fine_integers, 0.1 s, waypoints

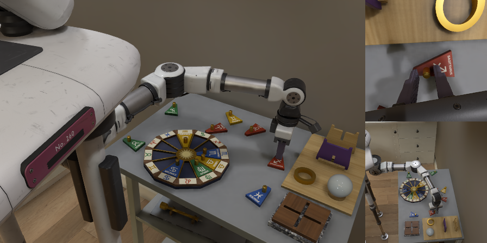R 639 -472 907, 0 0 -100, -100 7 0, 27. Base. Camera -270 -455 1609, 78 27 -57, 34 -94 1
63870,-47184,90672,-21382,22984,8,2741,0,0,0

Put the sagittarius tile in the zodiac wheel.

63865,-47173,90168,-21278,23077,-37,2741,-69,5,1
